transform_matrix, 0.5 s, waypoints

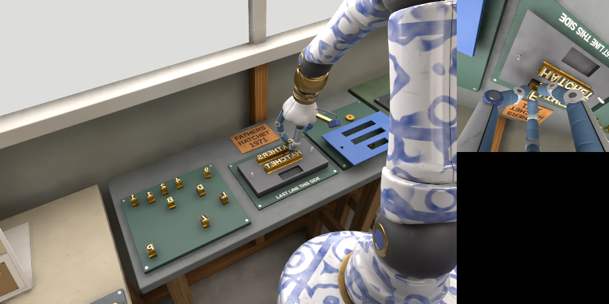R 407 -260 49, 15 4 -99, 41 91 9, 15, tips 0 -13 146, 15 8 146, -14 8 146. Base. Camera 89 346 665, 49 -53 -69, -78 -63 -6
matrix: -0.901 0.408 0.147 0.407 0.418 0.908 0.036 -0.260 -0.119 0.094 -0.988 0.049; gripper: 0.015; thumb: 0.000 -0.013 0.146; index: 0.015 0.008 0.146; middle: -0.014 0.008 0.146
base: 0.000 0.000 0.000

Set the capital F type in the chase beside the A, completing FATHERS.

matrix: -0.907 0.413 0.086 0.407 0.419 0.906 0.065 -0.259 -0.051 0.095 -0.994 0.037; gripper: 0.000; thumb: 0.000 -0.007 0.143; index: 0.002 0.003 0.139; middle: -0.001 0.004 0.140
